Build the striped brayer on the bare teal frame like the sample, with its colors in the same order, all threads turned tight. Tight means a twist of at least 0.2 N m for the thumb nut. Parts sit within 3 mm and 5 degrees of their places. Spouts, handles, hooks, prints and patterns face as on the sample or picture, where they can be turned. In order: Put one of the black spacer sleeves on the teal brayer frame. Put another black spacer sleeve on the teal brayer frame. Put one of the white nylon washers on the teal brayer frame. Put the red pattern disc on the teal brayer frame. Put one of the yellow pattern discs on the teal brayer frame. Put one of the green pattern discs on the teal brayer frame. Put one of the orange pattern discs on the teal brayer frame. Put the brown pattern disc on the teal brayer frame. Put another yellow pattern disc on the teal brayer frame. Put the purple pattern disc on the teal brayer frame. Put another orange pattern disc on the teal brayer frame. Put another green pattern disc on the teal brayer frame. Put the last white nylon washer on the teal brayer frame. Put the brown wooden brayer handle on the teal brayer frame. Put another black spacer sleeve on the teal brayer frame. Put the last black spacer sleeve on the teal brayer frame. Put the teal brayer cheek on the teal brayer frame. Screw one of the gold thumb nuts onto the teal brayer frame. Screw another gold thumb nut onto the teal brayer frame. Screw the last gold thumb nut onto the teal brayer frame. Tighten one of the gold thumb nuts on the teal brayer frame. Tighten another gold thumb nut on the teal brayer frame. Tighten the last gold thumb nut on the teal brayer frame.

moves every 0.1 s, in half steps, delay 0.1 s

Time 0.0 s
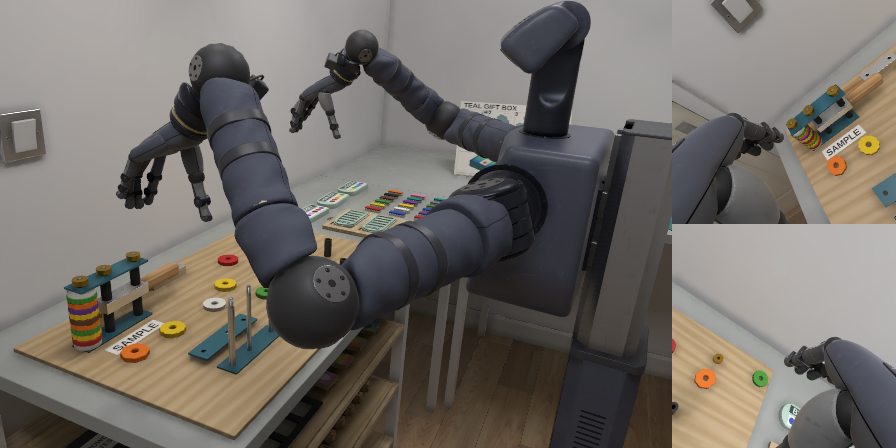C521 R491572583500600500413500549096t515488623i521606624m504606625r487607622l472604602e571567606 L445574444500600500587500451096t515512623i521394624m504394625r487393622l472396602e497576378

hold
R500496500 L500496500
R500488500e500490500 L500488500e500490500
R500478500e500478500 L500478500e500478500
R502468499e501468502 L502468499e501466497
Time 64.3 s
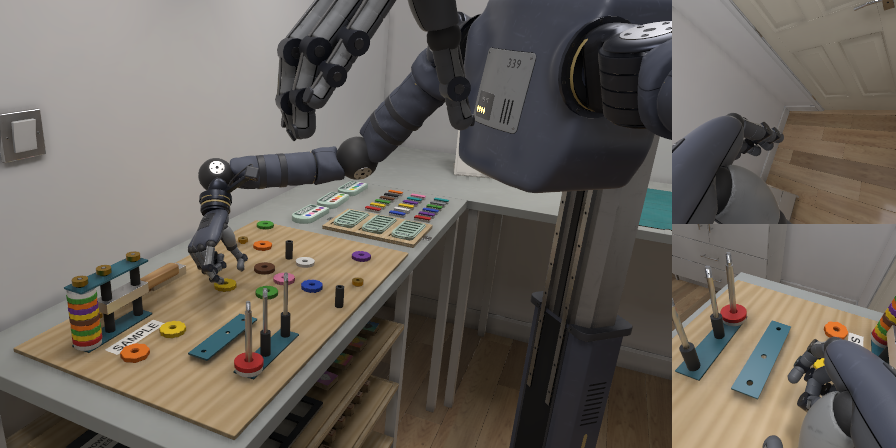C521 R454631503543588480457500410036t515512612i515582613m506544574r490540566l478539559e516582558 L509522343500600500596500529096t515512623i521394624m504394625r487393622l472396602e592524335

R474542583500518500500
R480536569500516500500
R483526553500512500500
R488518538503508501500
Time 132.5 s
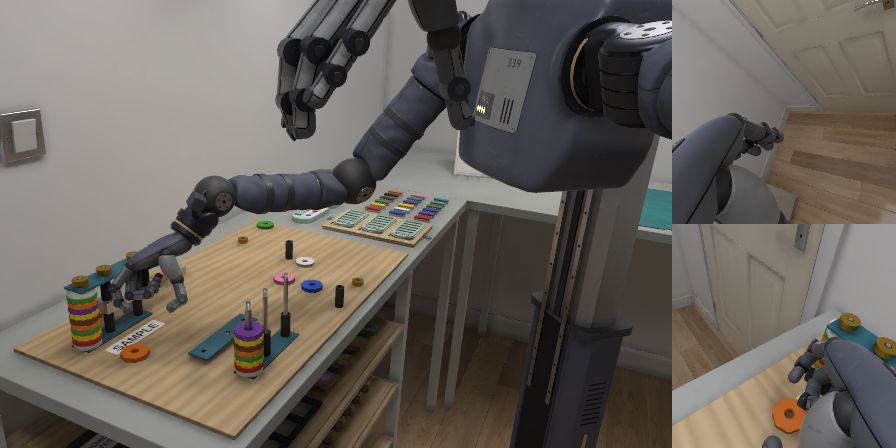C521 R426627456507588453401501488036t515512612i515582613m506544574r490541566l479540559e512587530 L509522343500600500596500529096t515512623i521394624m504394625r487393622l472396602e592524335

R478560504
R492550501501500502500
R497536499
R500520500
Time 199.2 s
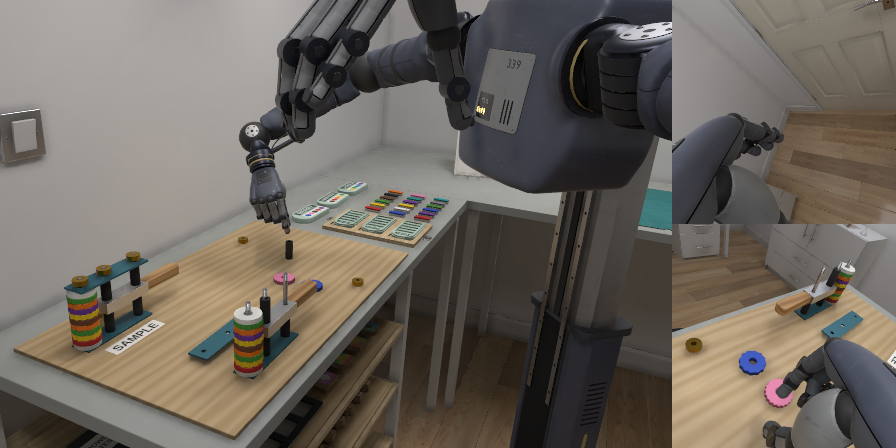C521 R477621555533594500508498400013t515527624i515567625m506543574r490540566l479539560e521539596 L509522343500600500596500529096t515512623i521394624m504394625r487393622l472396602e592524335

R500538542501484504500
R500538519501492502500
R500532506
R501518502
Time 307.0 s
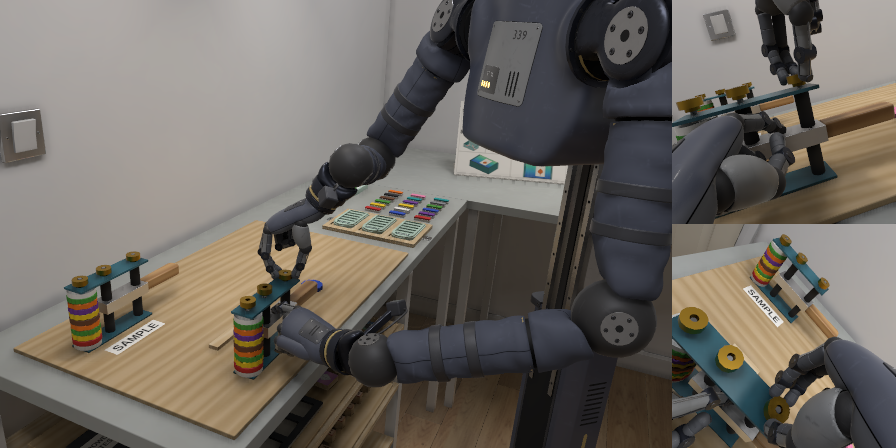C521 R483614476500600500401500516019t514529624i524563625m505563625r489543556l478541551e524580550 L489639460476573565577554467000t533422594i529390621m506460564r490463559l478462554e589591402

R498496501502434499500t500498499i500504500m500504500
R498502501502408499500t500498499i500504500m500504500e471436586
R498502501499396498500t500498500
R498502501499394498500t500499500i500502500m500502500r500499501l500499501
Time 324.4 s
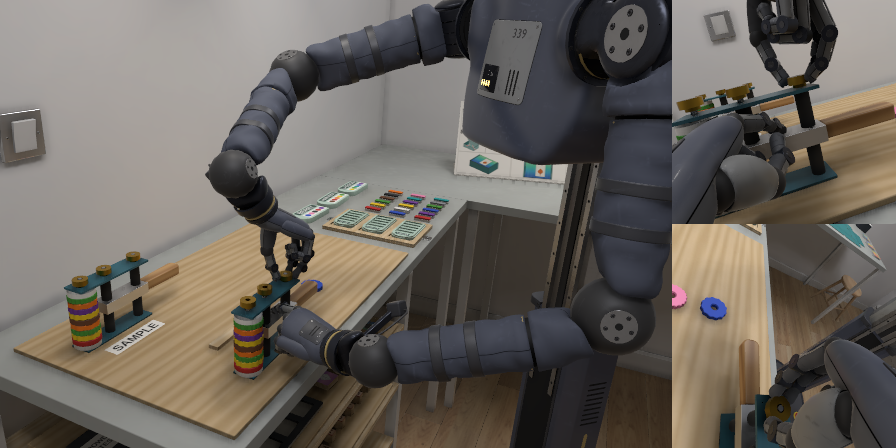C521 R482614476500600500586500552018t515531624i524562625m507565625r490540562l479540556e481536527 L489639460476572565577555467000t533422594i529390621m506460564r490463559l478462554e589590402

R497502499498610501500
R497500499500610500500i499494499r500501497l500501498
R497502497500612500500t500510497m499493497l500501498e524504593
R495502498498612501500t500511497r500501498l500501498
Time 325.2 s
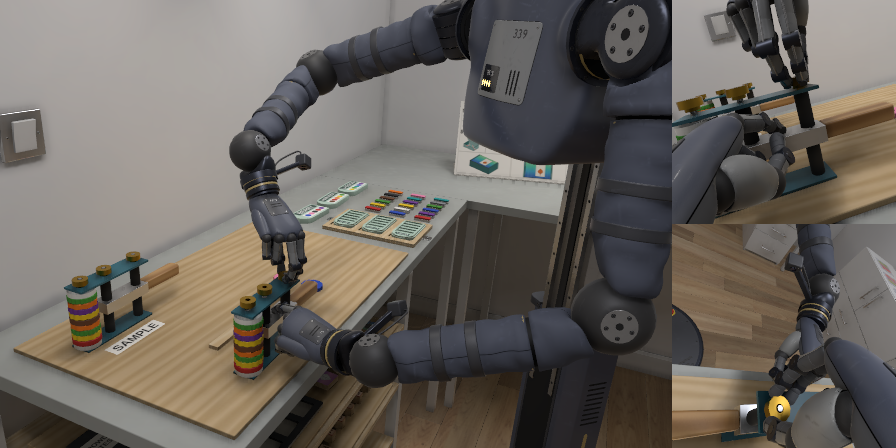C521 R483614476500600501549501413017t516531624i524562625m506564625r490542556l478542551e491537562 L489639460476572565577555467000t533422594i529390621m506460564r490463559l478462554e589590402

R493502498498580501500
R495502498498574501500e532518537
R495500498498572501500e548550534
R495500498500576500500e562578525 Li493529504
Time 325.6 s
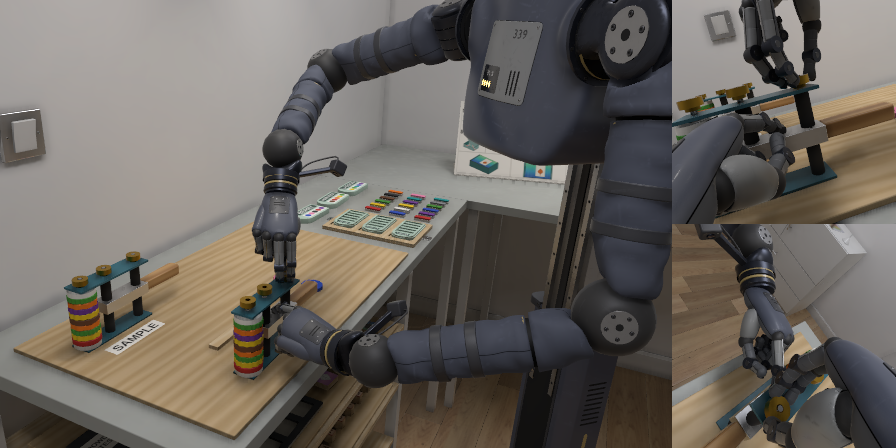C521 R483614476500600500494500400017t516530624i524561625m506563625r490543556l478542551e497537572 L489639460476572565577555467000t533422594i529390621m506460564r490463559l478462554e589591402

R495502498500582500500e563582512
R493502498501592502500
R493500498501604502500 Li493529505
R491500499501612502500 L505528496
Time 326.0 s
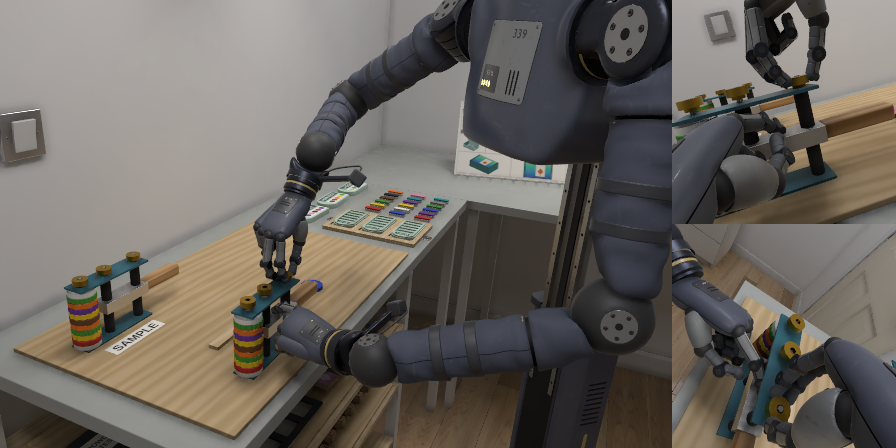C521 R483614476501600500437501423017t516530624i524561625m506564625r490543556l478542551e509553574 L489639460476573565577555467000t533422594i529390621m506460564r490463559l478462554e589590402

R492500501501614502500
R492500501501612502500e528582412
R492500501501612502500e524572398
R494500502501596502500e521556404
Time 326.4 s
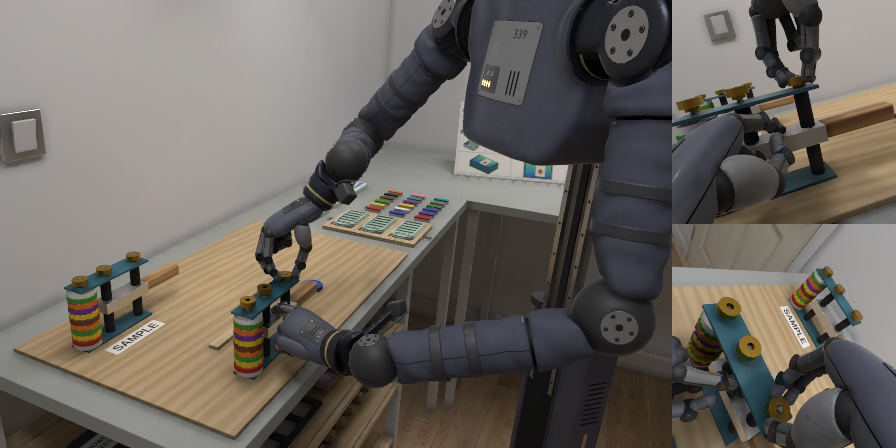C521 R483614476501600499400500494017t515530624i524561625m506563625r490543556l478542551e518571561 L489639460476573565577555467000t533422594i529390621m506460564r490463559l478462554e588591402

R496500501503574501500t502515496i499495499m499494498
R496500501502544499500
R496500501502518499500
Rt506515496
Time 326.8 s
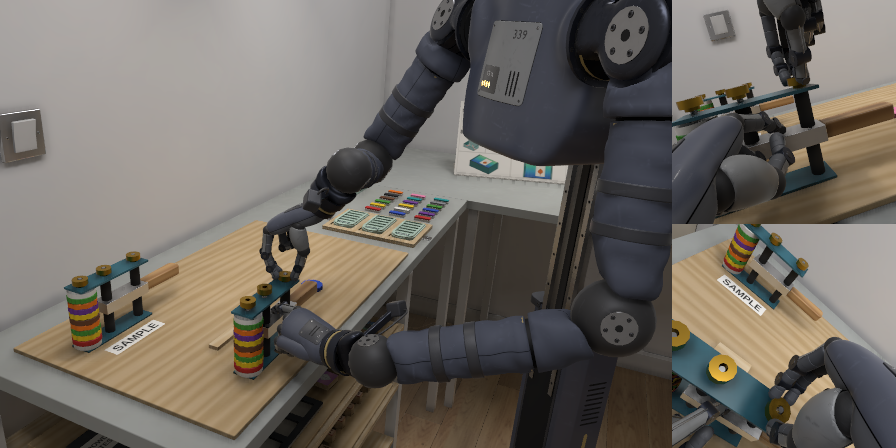C521 R482614476500600499408500539017t512530624i524560625m506563625r490543556l478542551e521580545 L489639460476573565577555467000t533422594i529390621m506460564r490463559l478462554e588591402

Li493529506
R498502501500500500500
hold
hold
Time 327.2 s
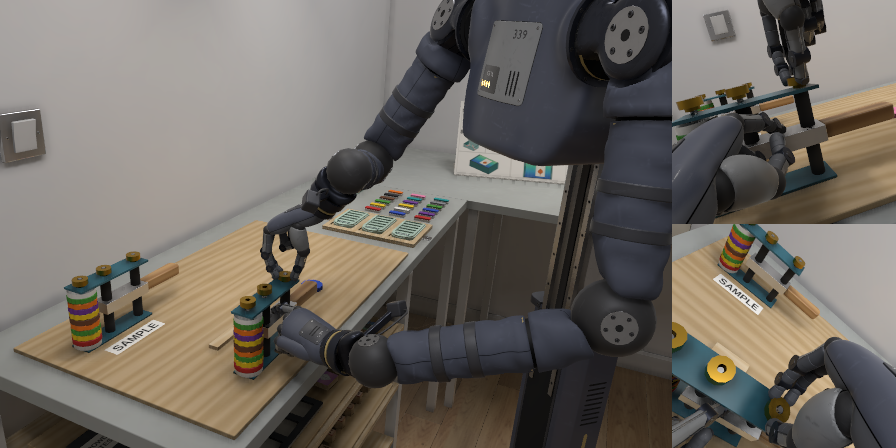C521 R483614476499600500408499540017t513530624i524560625m505563625r490543556l478542551e522581544 L489639460476573565577555467000t533422594i529390621m506460564r490463559l478462554e589591402

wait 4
Rt506515495
Li493530505
Rt504509498i499497499m500496499
R494500502500498500500t500501500i500499500m500499500
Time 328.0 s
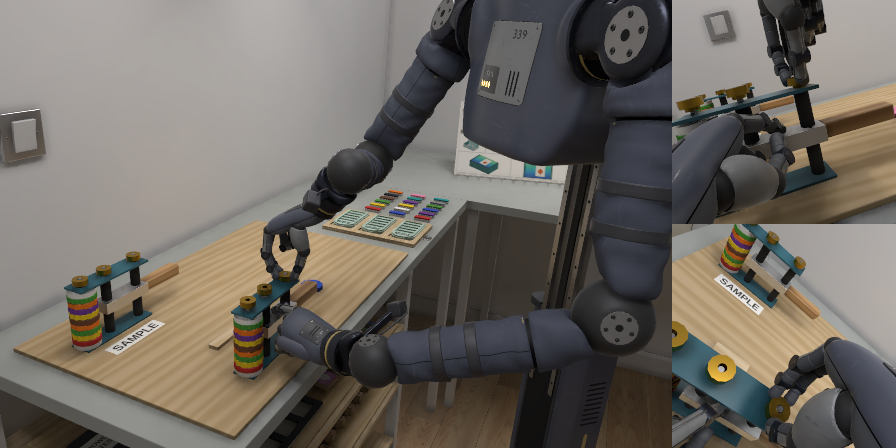C521 R483614476499600500408500540017t514530624i524561625m505563625r490543556l478542551e522581544 L489639460476572565577555467000t533422594i529390621m506460564r490463559l478462554e589591402

R494498502500490500500t500499500i500501500m500501500
R496496501501476497500t500498500i500503500m500503500
R496496501501458497500t500498500i500504500m500504500
R496498499500434500500t500497500i500506500m500504500r500499501l500499501
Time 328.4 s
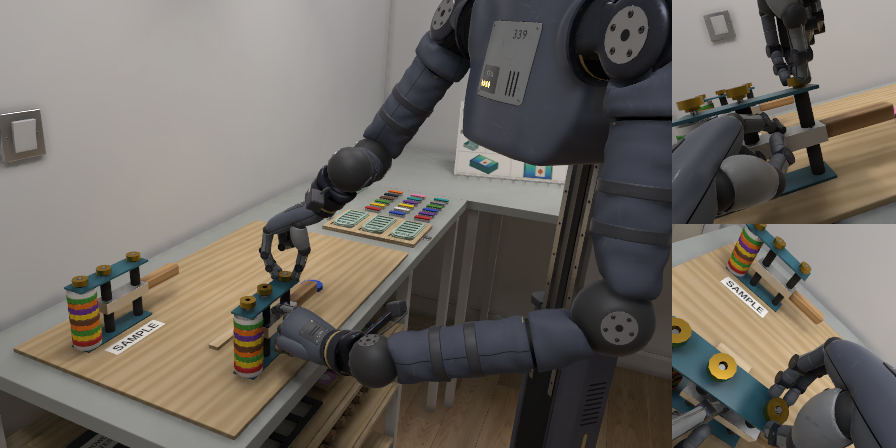C521 R482614476500600500405500532021t514527624i524562625m505565625r490543556l478542551e521579547 L489639460476572565577555467000t533422594i529390621m506460564r490463559l478462554e589591402

R496500499498416501500t501497500r500497503l500500503e475446587
R498500501500408500500m501501500r500498506l500499504
R498500501499422498500l501497504
R497500499497456499500t501501500r500500503l501498505
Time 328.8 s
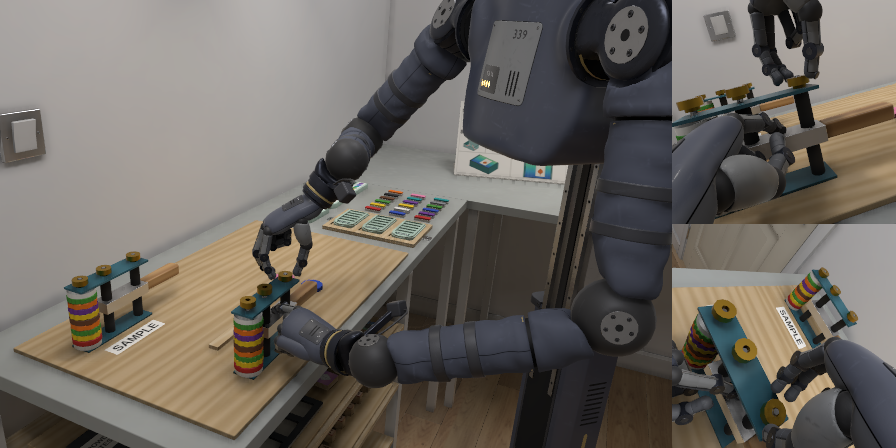C521 R482613476500600501403500476029t514524624i524568625m506568625r490540559l478541554e516570562 L489639460476572565577555467000t533422594i529390621m506460564r490463559l478462554e589591402

Ri499500500r500500502 Li494529504
Rr500500502
Rr500500502l500500502
R498504501r500500502
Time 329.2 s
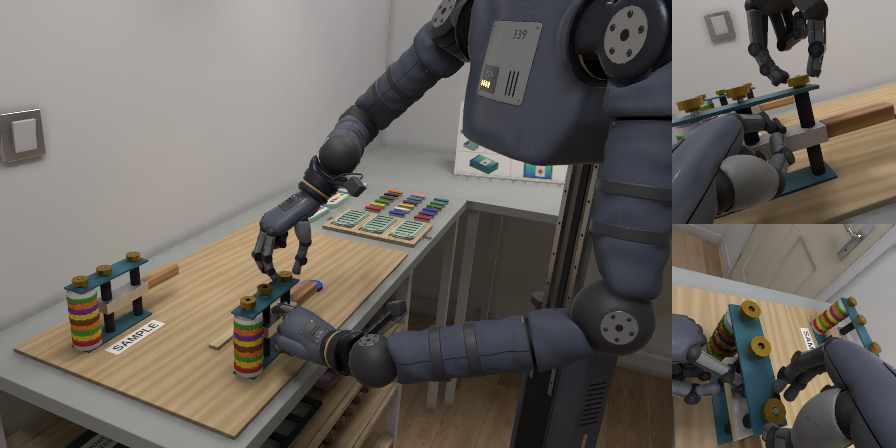C521 R482613476500600500409500458029t515525624i524568625m506568625r490540563l479539558e515565567 L489639460476572565577555467000t533422594i529391621m506460564r490463559l478462554e589591402

R502508499r500500502
R504510499 Li493529505
hold
hold
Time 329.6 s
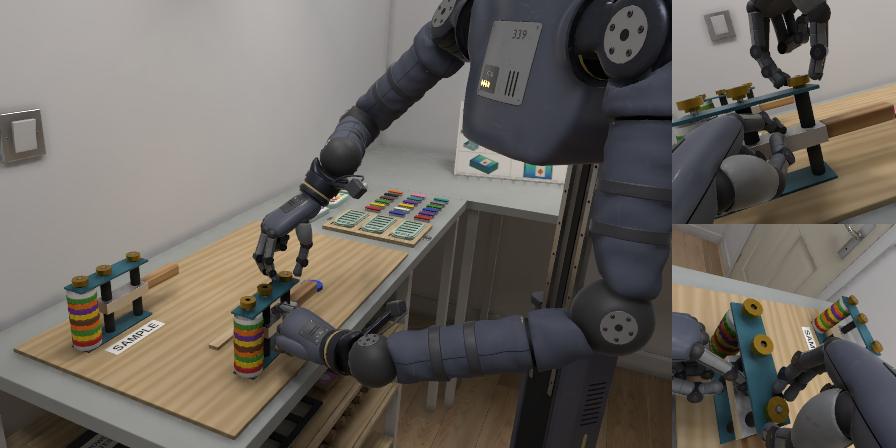C521 R483614476500600500409500458028t515525624i523568625m506568625r490540566l478539560e516566567 L489639460476572565577555467000t533422594i529391621m506460564r490463559l478462554e589591402

hold
Rt500505500i500495500m500495500
hold
Rt500505500i500495500m500494500 Li493528505
Rt500505500i500495500m500500499
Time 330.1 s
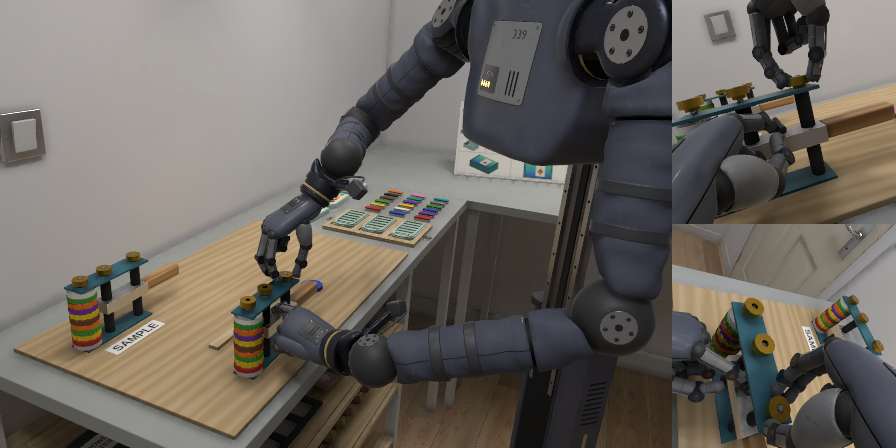C521 R483614476500600499409500458021t515529625i523564626m506565626r490540566l478539560e516566567 L489639460476572565577555467000t533422594i529391621m506460564r490463559l478462554e589591402

Rt500503499i500498500m500497499
Rt502517494i499492497m499490496r500500499l501500498 Li493528506
Rt503527489i498487495m499485494r500500497
Rl501500497
Rm500486494r500500497
Rr500500497l501500497
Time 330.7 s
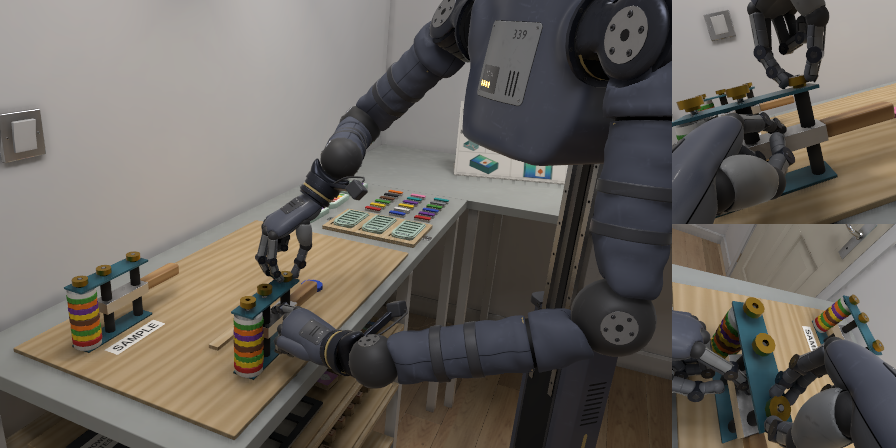C521 R483614476500600500409500458016t515532624i524562625m506564625r490540563l479539557e516566567 L489639460476572565577555467000t533422594i529390621m506460564r490463559l478462554e589591402

Rr500500497 Li492528505
R497500499502502499500
Rr500500497l500500498 Li492529505
hold
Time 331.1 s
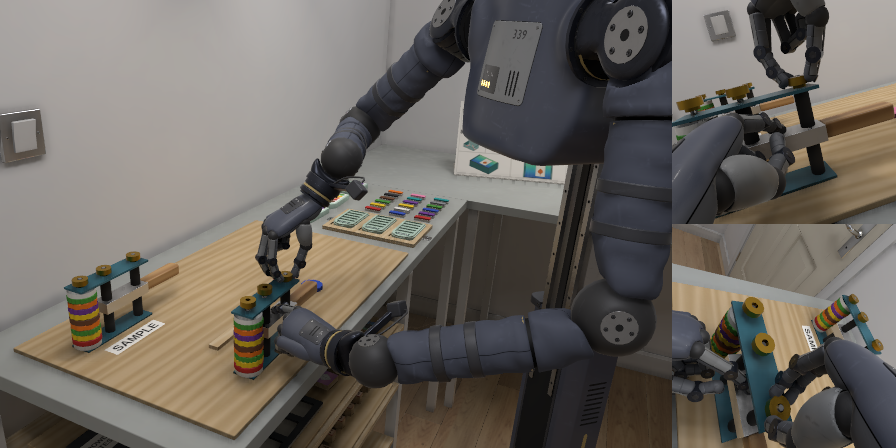C521 R483614476500600500409500459016t515532624i524562625m506564625r491540560l480539555e516566567 L489639460476572565577555467000t533422594i529390621m506460564r490463559l478462554e589591402

R497500499500502500500
R497500499500504500500r499501499l500501498
R497500499500510500500
R497500499500522500500
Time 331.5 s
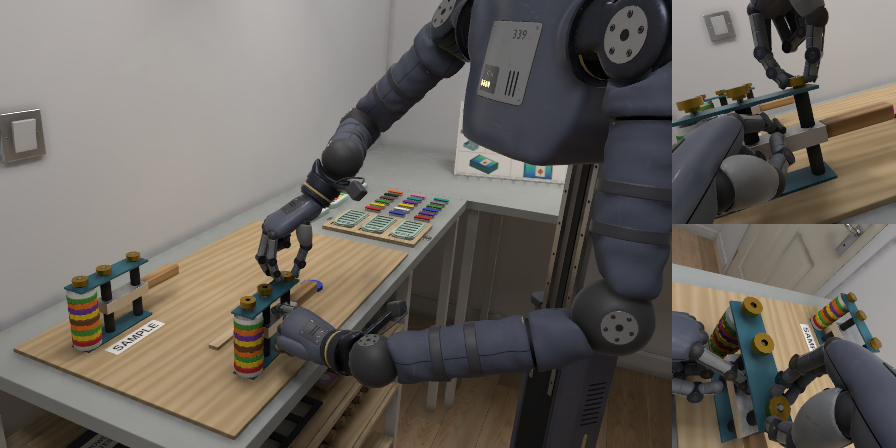C521 R483614476500600500408500461016t515532624i524562625m506564625r490540558l479540552e516567566 L489639460476572565577555467000t533422594i529390621m506460564r490463559l478462554e589591402

R498500501500532500500r500501499l500501499
R496500501500536500500t505528489i497486495m499484493
R496502501500538500500t506531487i497484494m499481492r500502499e506522468
R496500501500538500500t507534484i497483493m499480491l500501500
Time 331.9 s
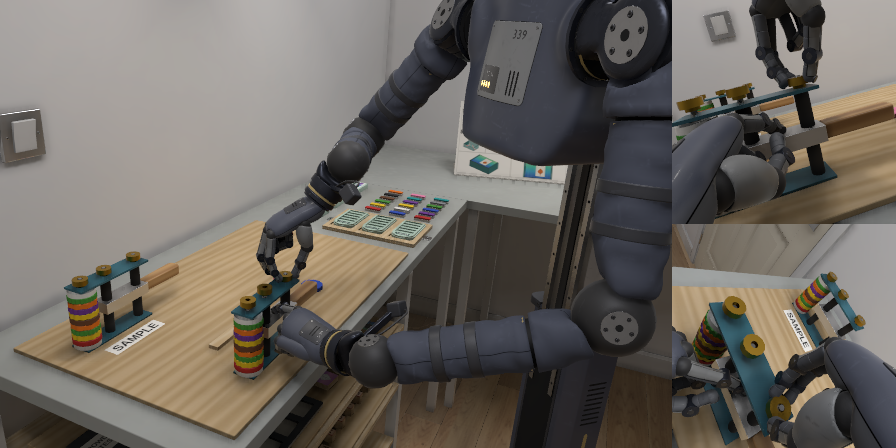C521 R483614476500600500402500483016t513532624i524561625m506564626r490541557l478541551e518571562 L489639460476572565577555467000t533422594i529390621m506460564r490463559l478462554e589591402

R496500501500536500500t508534484
R496500501499536498500m498480490r500501499
R496500501501538497500t510534483
R498500501502538499500 Li493528504
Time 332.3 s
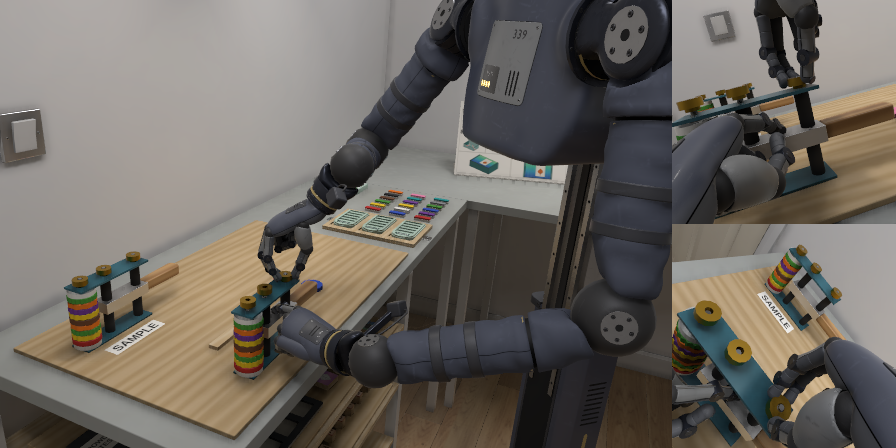C521 R483614476500600499400500509015t512532624i526560625m506564625r490543556l478542551e520576555 L489639460476572565577555467000t533422594i529390621m506460564r490463559l478462554e589591402

R498500501500536500500
R496500501500536500500t510534484i495483493m500481491
R496500501500532500500e503512467
R499500503502518499500
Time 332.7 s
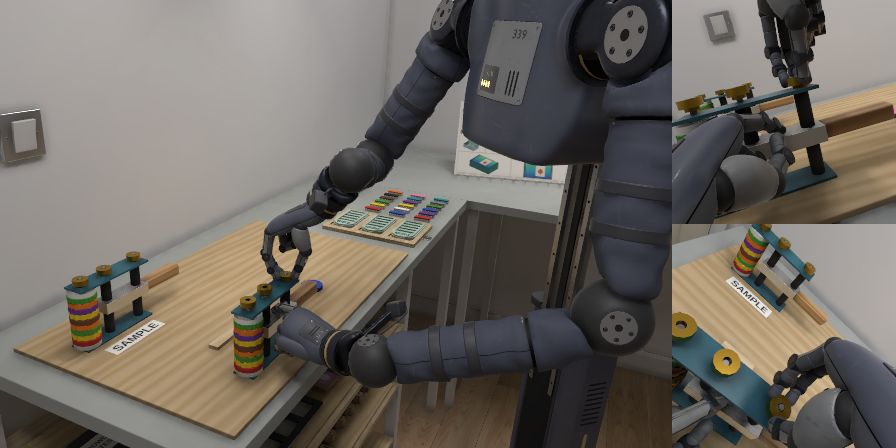C521 R483615476500600500406500535014t512533623i525561625m505563625r490543556l478542551e522580546 L489639460476572565577555467000t533422594i529390621m506460564r490463559l478462554e589591402

hold
Li493529505
hold
R498500501500500500500t512534484i495482492
hold
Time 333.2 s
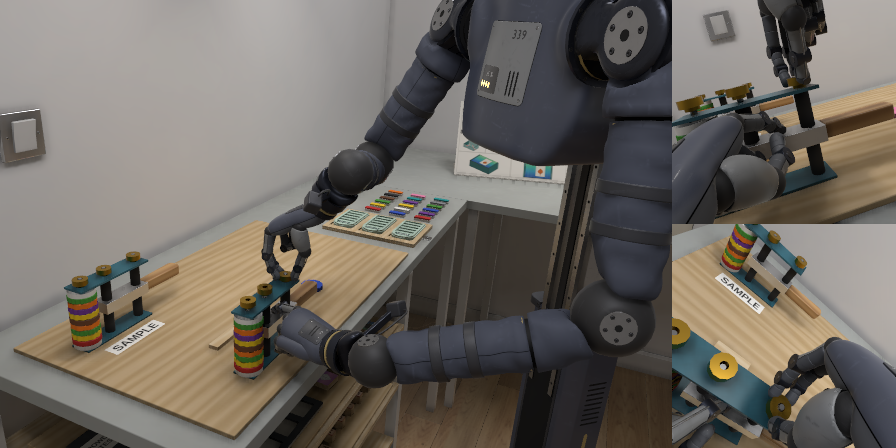C521 R483614476500600500408500539015t512533623i525561625m505563625r490543556l478542551e522581544 L489639460476572565577555467000t533422594i529390621m506460564r490463559l478462554e589591402

hold
hold
R499500503t508525490i498486495m500486494 Li493529506
Rt502508498i499496499m500496499
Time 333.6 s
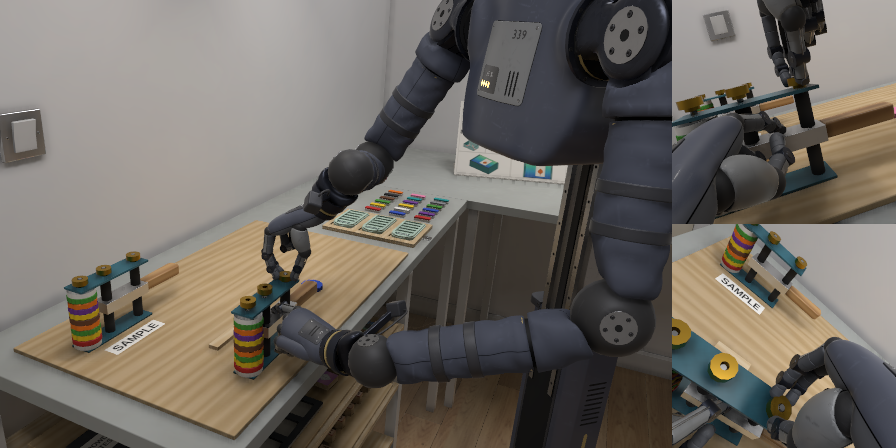C521 R483614476499600500408499539015t513532624i523562625m505563625r490543556l478542551e522581544 L489639460476572565577555467000t533422594i529390621m506460564r490463559l478462554e589591402

R497500503499498498500t500499500i500501500m500501500
R497500503499494498500t500498500i499502500m500502500
R499498503500480500500t500497500i499503500m500503500
R500496500500464500500t500496500i500504500m500505500r500500501
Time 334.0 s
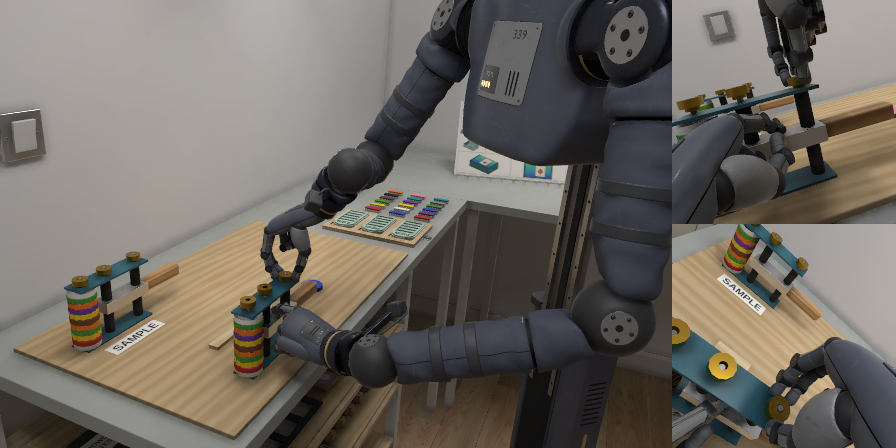C521 R483614476500600500407500536021t513529624i523565626m504565625r490543556l478542551e522581545 L489639460476572565577555467000t533422594i529390621m506460564r490463559l478462554e589591402

R498496501500440500500t501495500i500505500m501503500r500499502l500500503
R496500499500420500500r500498506l501498505e476450583 Li493529505
R498502501500410500500t502498500i500501500m501500500r500499504l501497504
R498502501499414498500i500499500m501500500r500497504l500498504
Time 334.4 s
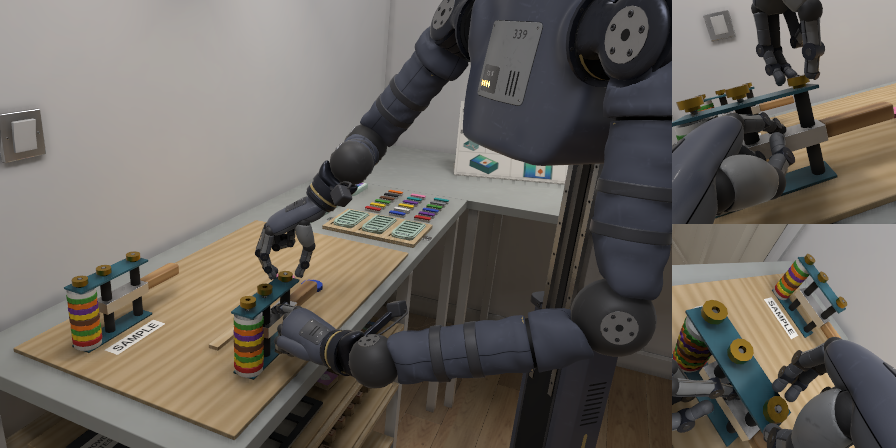C521 R483614476499600500401499490030t514525624i523570626m505569625r490541560l478540555e519574557 L489639460476572565577555467000t533422594i529390621m506460564r490463559l478462554e589591402

R498500501499446498500r500498503l500499504
Rr500499503l500500503 Li493529505
hold
Rr500500502
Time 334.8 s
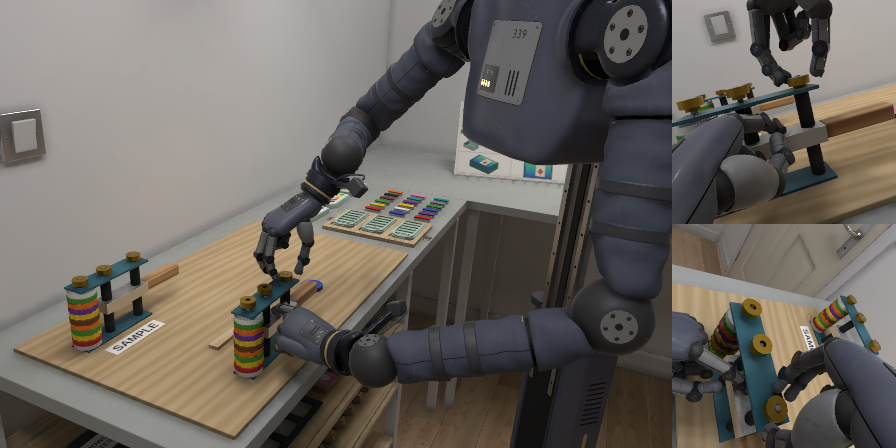C521 R483613476500600500409500459030t515524624i523569626m506569625r490539564l478539559e516566567 L489639460476572565577555467000t533422594i529390621m506460564r490463559l478462554e589590402

R497504499t500503501i500495500m500495500r500501502
R497506499500498500500t500504501
R497508499t500504500i500494500m500495500
Rt500506500i500494500m500499500
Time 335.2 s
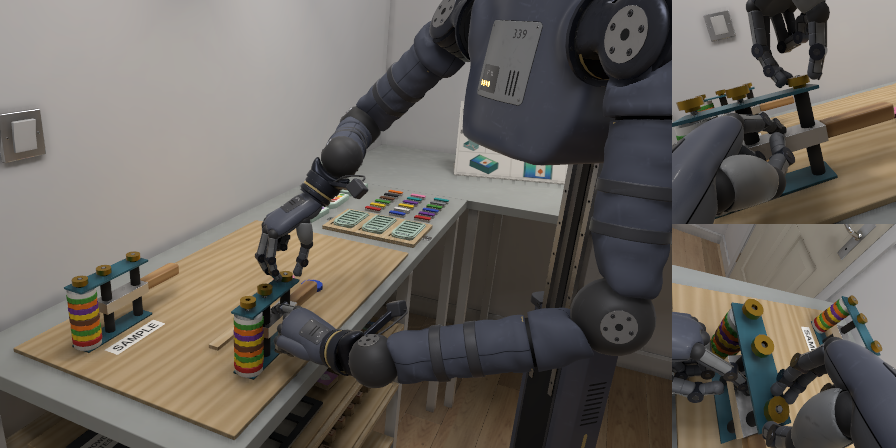C521 R483614476500600500409500458023t515527625i523565626m506565626r490540566l478539559e516566567 L489639460476572565577555467000t533422594i529390621m506460564r490463559l478462554e589590402

R497504499499502498500t500506500i500499500
Rt501507498i500496498m500495498
Rt503520493i498489496m500488495r500500498l501500498
Rt504532485i497482493m499482491r500500497 Li493529504
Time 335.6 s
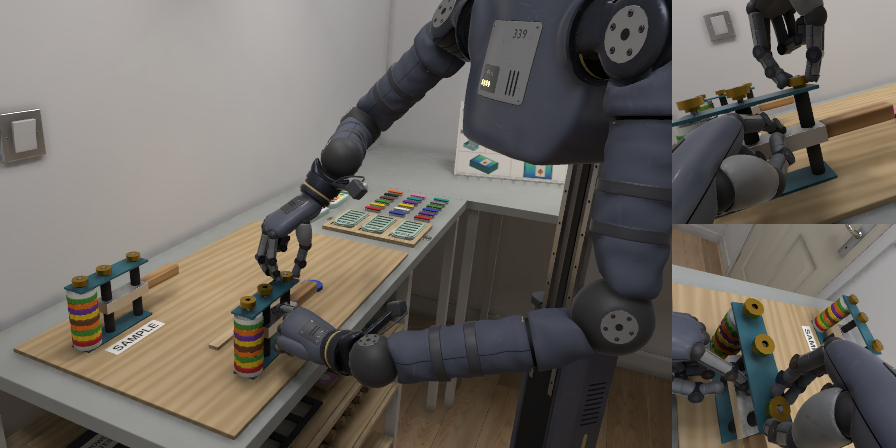C521 R483614476500600500409500459019t515530625i524563625m506564626r490540566l478539559e516566567 L489639460476572565577555467000t533422594i529390621m506460564r490463559l478462554e589590402

R497502499500502500500t505535483i497481493m499481491l501501497
R497502499500504500500t505535484i497481493r500500497
R496502499500508500500r500500497l500500498
R496502499500518500500t506534484r500500497l500500498
